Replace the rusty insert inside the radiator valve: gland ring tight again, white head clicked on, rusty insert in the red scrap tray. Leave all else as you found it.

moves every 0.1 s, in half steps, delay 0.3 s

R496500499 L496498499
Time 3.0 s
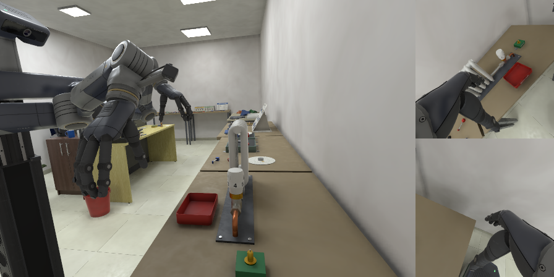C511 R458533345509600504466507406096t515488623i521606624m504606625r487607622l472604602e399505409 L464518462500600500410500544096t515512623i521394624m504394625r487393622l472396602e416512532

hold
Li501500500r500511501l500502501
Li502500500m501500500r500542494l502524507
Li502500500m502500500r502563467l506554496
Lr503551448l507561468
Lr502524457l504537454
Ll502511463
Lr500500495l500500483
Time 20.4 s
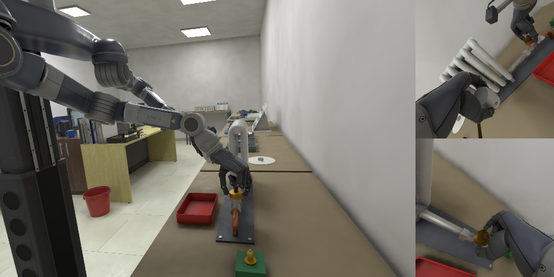C511 R516571402500600500596500473025t515519625i515574625m506544574r490540566l478539560e415505423 L496556470534594502412531536040t516481624i525426626m506427625r490457556l478458551e413484537

Rt502527492i503475492m501500497r500500497l500500497
Rt503534488i505468488
Ri504469488m500500497r500500497l501500497
Rt504534488i500468488m500500497r500500497
R499498502500488500500t510533488i493469487m500500497l501501498
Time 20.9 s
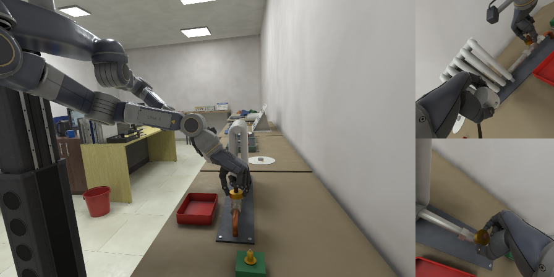C511 R516571402500600500596500473020t516522624i516571625m506544572r490541564l479539558e415505423 L495556470534594502412531536040t516481624i525426626m506427625r490457556l478458551e413484537

R496498494499466502500i505469489m500500497r500500497l500500498
R496498494500450500500t505528491i504475492m500500497l500500498 L497498497
R498500499501446498500t504524493i497476492m500500497r500501497l500500498e518510487
R499500502500436500500t507528491i496472490m500500497l500501498
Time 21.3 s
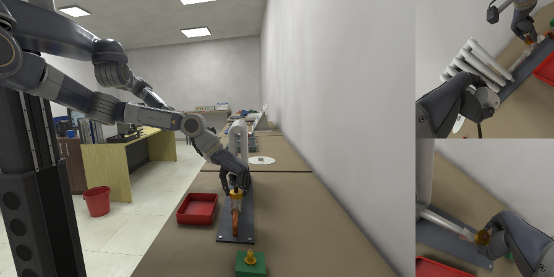C511 R516571402500600500597500477019t515523624i514570625m507544569r490540561l479539555e415505423 L496556471534594502412531536040t516481624i525426626m506427625r490457556l478458551e413484537

R499500497500422500500t506527492i502474492
R499500497502410501500t502523494i503479494m500501498r499501498l500501499e555524455
R498500499502406501500t500519495i503482495l500501499
R498498499501428498500t498516496i502485496m500501499r499501499
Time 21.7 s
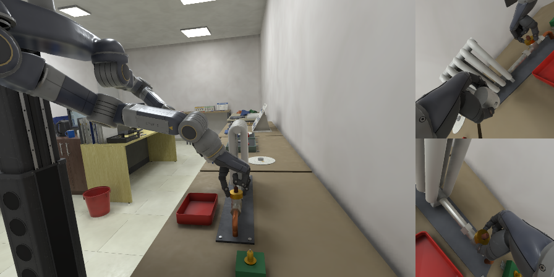C511 R516571402500600499598501519019t517523624i515570625m507544565r491541558l479540552e419507420 L495556470534594502412531536040t516481624i525426626m506427625r490457556l478458551e413484537

R496498499501466498500t498514497i502486497r500501499l500501500
Rt498516496i503484496
Rt498521495i503480495
R497500497500500500500t499522494i504478494
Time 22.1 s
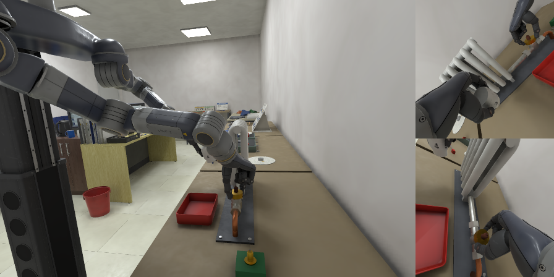C511 R516571402500600500568500573020t520523624i514571625m507545563r490542556l478541551e431512410 L496556470534594502412531536040t516481624i525426626m506427625r490457556l478458551e413484537

Rt500511498i502489498
Rt501500500i500499500
Rt501498500i499501500 Lt503473493
Rt501497500i500502500
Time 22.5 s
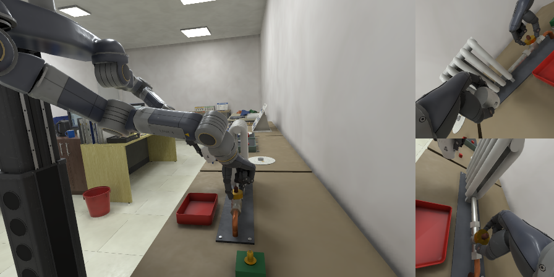C511 R516571402500600500565500576020t517523624i514571625m507545563r490543556l478542551e431512409 L495556470534594502412531536040t516481624i525426626m506427625r490457556l478458551e413484537

Ri500502500
Rt500498500
R490498505
R476500519t499499500m500499503r500499502l500499501e478498518
R480500531m500499504
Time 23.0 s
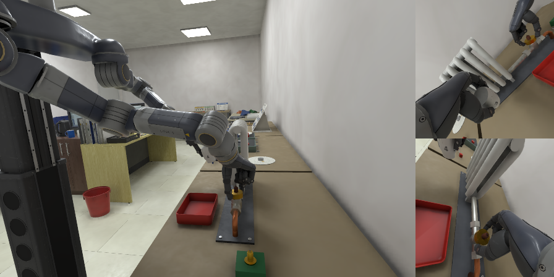C511 R516571402500600500565500576025t519520624i514574625m507545563r490543556l478542551e432512409 L496556470534594502412531536040t516481624i525426626m506427625r490457556l478458551e413484537

R504498536t498500500m500500506r500498506l500500503
R521498523t498500500m500500506l501499503
R527500497t498500500m500500506l501497504
R529498479r500500502l501498503
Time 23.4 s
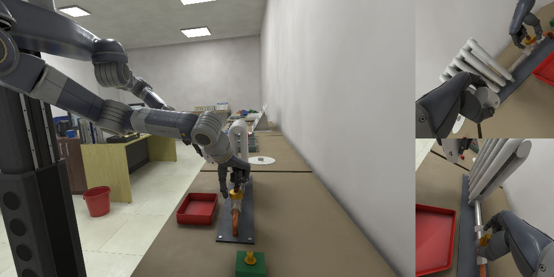C511 R513571407500600500565500576026t518519624i514574625m506544566r490542558l478541552e428512412 L495556470534594502412531536040t516481624i525426626m506427625r490457556l478458551e413484537

R532498471t492504500r500500502l501499503
R538498467t489506500r500500502
R543498465t485511500r500500502
R518498462t486519499l500500501e521492484
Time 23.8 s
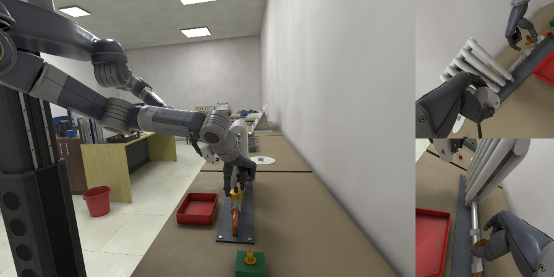C511 R518571407499600500565501576032t528512625i514575625m507544573r490540563l479539556e432510410 L495556470534594502412531536040t516481624i525426626m506427625r490457556l478458551e413484537

R465500451t491517497e487508506
R436498459t499503499i501500500m500500501r500500501e468518518
R446494490t503497500l500500501
R463496514t504495501
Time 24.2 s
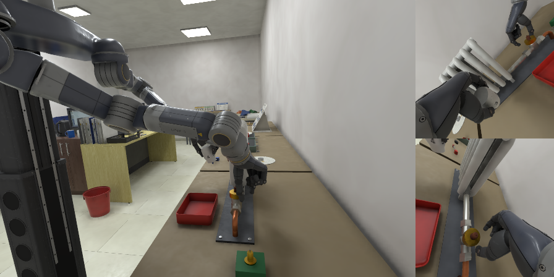C511 R523571399500600500565500576024t513521624i514575625m507544573r490540565l479539558e438509405 L496557470533594502412530536040t516481624i525426626m506427625r490457556l478458551e413484537

R462500526i502493500
R457498529t501498501i503486500
R456498522i504481499
R482502530i504479498
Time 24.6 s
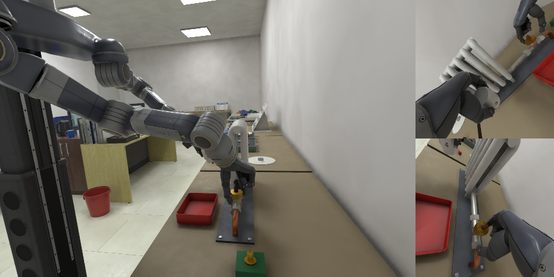C511 R514571397501600500566500575031t514520624i512588625m507544574r490540566l479539559e431512409 L496556470534594502412530536040t516481624i525426626m506427625r490457556l478458551e413484537

R534500545i502485498e524480498
R560500540i500499500
R548500509i498506501
R532498484i499507501
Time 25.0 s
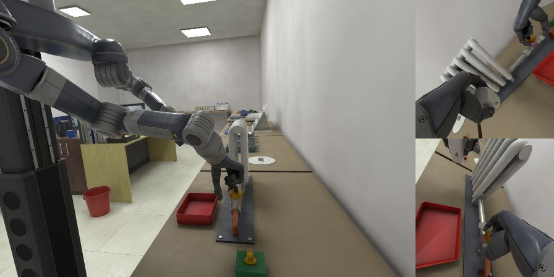C511 R509571405500600499565500576023t515518625i517569624m507544574r490540566l479539559e425513413 L495556470534594502412531536040t516481624i525426626m506427625r490457556l478458551e413484537

R529498473t493507499i499505501
R535498468t490510499
R542498469t485515498
R518498464t487521498
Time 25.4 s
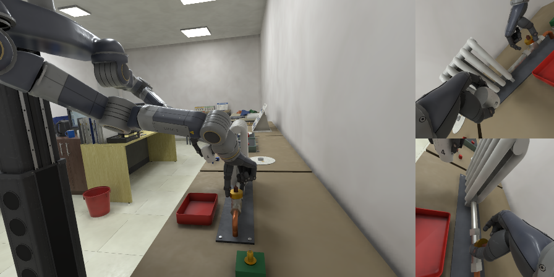C511 R518571407499600500565501576034t527510625i515573625m507544574r490540566l479539559e432510410 L495556470534594502412531536040t516481624i525426626m506427625r490457556l478458551e413484537

R465500451t493517498e487510506
R437498457t500501500m500500501e469514520
R443494492t503495501
R460496515
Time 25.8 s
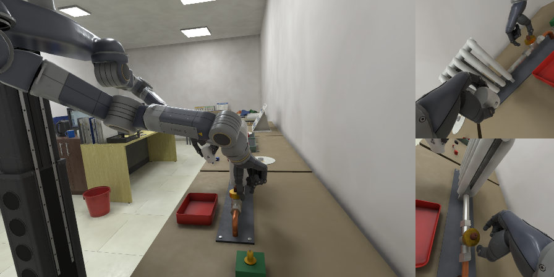C511 R523571399500600500565501576022t512523623i515575625m507544574r490540566l479539559e438509405 L496557470533594502412530536040t516481624i525426626m506427625r490457556l478458551e413484537

R462500526i502493500
R459500525t501498501i503485500
R456500522i504481499
R483500528i504479498
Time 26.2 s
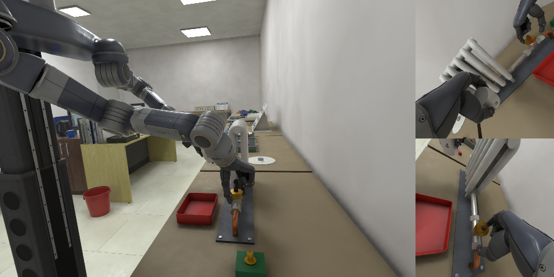C511 R514571398501600500566500575031t514520624i512588625m507544574r490540566l479539559e431512409 L496556470534594502412530536040t516481624i525426626m506427625r490457556l478458551e413484537

R534500545i502485498e524480498
R560500540i500500501
R548500509i498506501
R532500484i499507501
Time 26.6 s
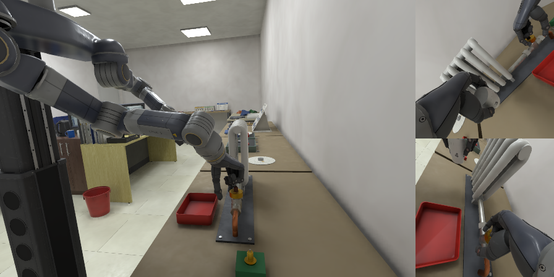C511 R509571405500600499565500576023t515518625i516569624m507544575r490540566l479539559e425513413 L495556470534594502412531536040t516481624i525426626m506427625r490457556l478458551e413484537

R529498473t493508499i499504500
R535498468t490510499i500502500
R542498469t486515498
R517498466t487520498
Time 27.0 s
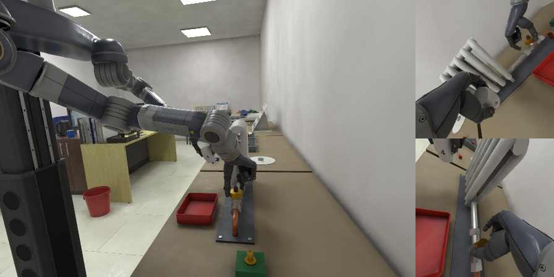C511 R518571407499600500565501576034t526510625i515573625m507544575r490540566l479539559e432509410 L495556470534594502412531536040t516481624i525426626m506427625r490457556l478458551e413484537

R463500452t494516498e486510508
R434498458t501501500
R446496490t504495501
R463496514
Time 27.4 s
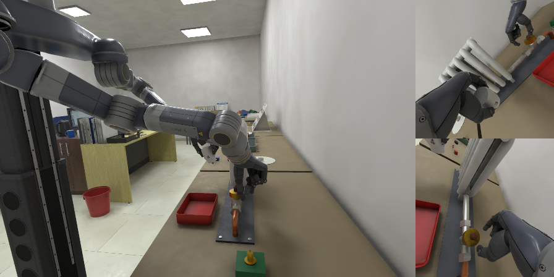C511 R523571399500600500565501576022t511522623i515575625m507544575r490540566l479539559e438509405 L496557470533594502412530536040t516481624i525426626m506427625r490457556l478458551e413484537

R463500525i502493500
R458500527i503486500
R456498522i504481500
R483500528i503480499e489494511
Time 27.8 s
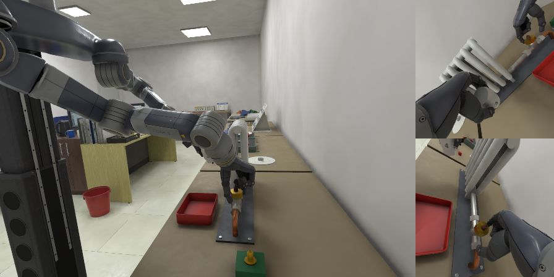C511 R514571398501600500566500575031t514520624i512588625m507544575r490540566l479539559e432512409 L496556470534594502412530536040t516481624i525426626m506427625r490457556l478458551e413484537

R534500545i502485498e524480498 Lt501473493
R557500541i500499500e541478488
R546500509i499506501
R533498485
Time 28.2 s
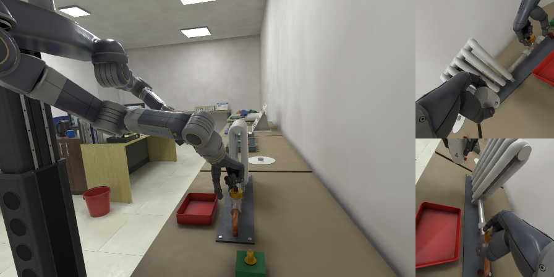C511 R509570405500600500565500576023t514519624i516569625m507544575r490540566l479539559e425512413 L495556470534594502412531536040t516481624i525426626m506427625r490457556l478458551e413484537

R531498473t493507500i499505500
R535500468t490510500
R542500467t484515500
R518498464t487520499
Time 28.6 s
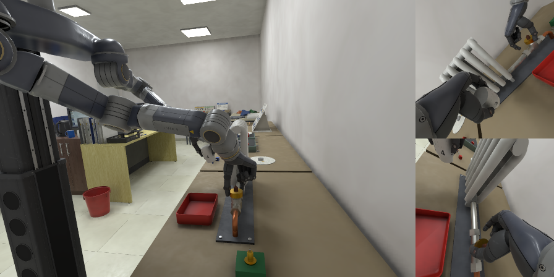C511 R518571407499600500565501576033t527510624i515573625m507544575r490540566l479539559e433509410 L495556470534594502412531536040t515481624i525426626m506427625r490457556l478458551e413484537

R465498451t493517498e487510506
R437496457t500502499e470514519
R444494490t503496500
R461498513t504494501
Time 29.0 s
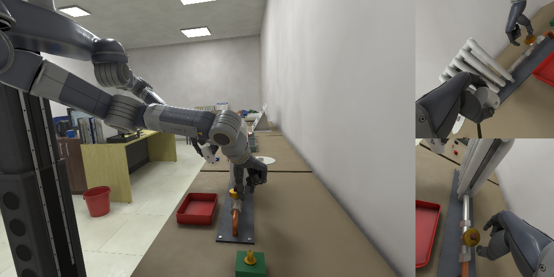C511 R523571399500600500565500576022t512522624i515575625m507544575r490540566l479539559e438509405 L496557470533594502412530536040t515481624i525426626m506427625r490457556l478458551e413484537

R462502526i502493500
R458500527i503485500
R456500522t501499500i504481500
R465500513i503480499
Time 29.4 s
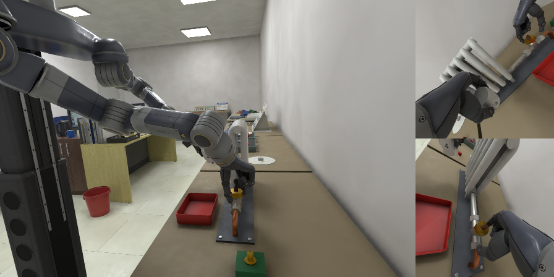C511 R514570398501600500566499575031t514520624i512588625m507544575r490540566l479539559e432511409 L496556470534594502412531536040t515481624i525426626m506427625r490457556l478458551e413484537

Ri502486498
Ri500499500
Ri499506501
hold
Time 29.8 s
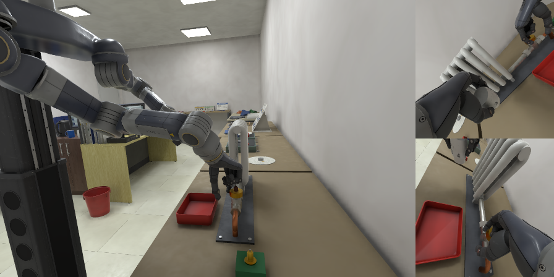C511 R506570402501600499565500576023t515519624i516570625m507544575r490540566l479539559e424513413 L495556470534594502412531536040t515481624i525426626m506427625r490457556l478458551e413484537

hold
Ri500502500
R494496500
R496496499
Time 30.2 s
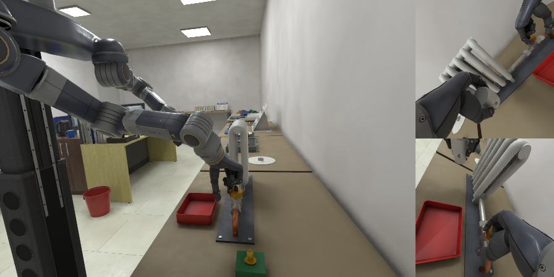C511 R507571402500600500565500576025t515519624i515573625m507544575r490540566l479539559e424513413 L496556470534594502412530536040t515481624i525426626m506427625r490457556l478458551e413484537

hold
hold
hold
R531498526e524482498
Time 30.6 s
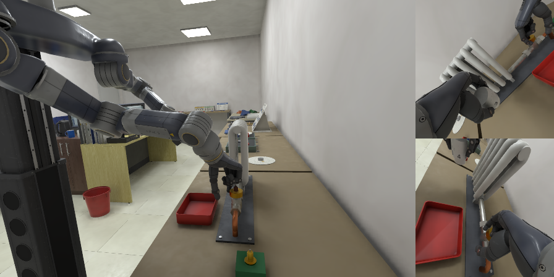C511 R507570402500600500565500576026t515519624i515575625m507544575r490540566l479539559e424513413 L495556470534594502412531536040t515481624i525426626m506427625r490457556l478458551e413484537

R561498548
R556498527
R534498494 Lt503473493i497515497m500511497
R529496474t496505500
